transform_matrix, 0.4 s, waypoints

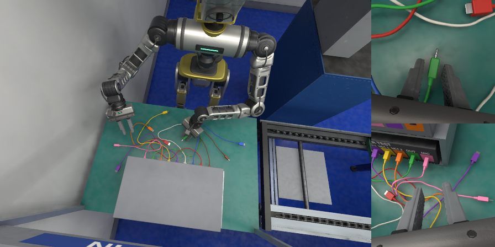R 451 -315 193, 58 27 -77, 42 -91 0, 27. L 389 -44 17, 35 -28 -89, -64 -76 -1, 26. Base. Camera 666 -43 971, -35 -1 -94, -14 99 4
right matrix: 0.694 0.424 0.582 0.451 0.326 -0.905 0.272 -0.315 0.643 0.001 -0.766 0.193; gripper: 0.027
left matrix: 0.679 -0.645 0.351 0.389 -0.581 -0.764 -0.280 -0.044 0.449 -0.013 -0.894 0.017; gripper: 0.026
base: 0.000 0.000 0.000

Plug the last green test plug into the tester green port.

left matrix: 0.679 -0.645 0.351 0.389 -0.581 -0.764 -0.281 -0.044 0.449 -0.013 -0.893 0.017; gripper: 0.000
